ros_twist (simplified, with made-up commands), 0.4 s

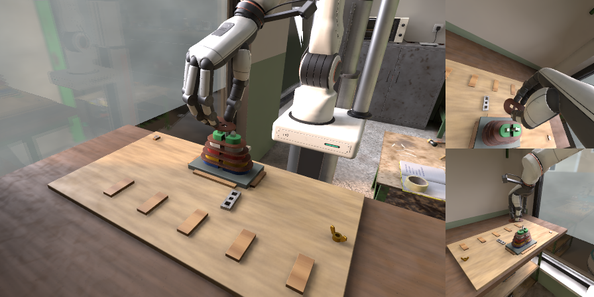R 603 -85 180, 2 -1 -100, 91 -42 2, 24, tips 20 42 177, 30 85 178, 6 89 179, -18 81 173, -39 83 155. Base. Camera 1054 184 380, -77 -44 -47, -51 86 1

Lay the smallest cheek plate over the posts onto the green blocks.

twist: {linear: {x: -0.090, y: -0.015, z: 0.002}, angular: {x: 0.00, y: -0.02, z: 0.70}}
gripper: {position: 0.009}
thumb: {thumb_x: 0.000, thumb_y: 0.000, thumb_z: 0.000}
index: {index_x: 0.000, index_y: 0.000, index_z: 0.000}
middle: {middle_x: 0.000, middle_y: 0.000, middle_z: 0.000}
ring: {ring_x: 0.000, ring_y: 0.000, ring_z: 0.000}
little: {little_x: 0.000, little_y: 0.000, little_z: 0.000}
cmd_vel: {linear: {x: 0.000, y: 0.000}, angular: {z: 0.000}}
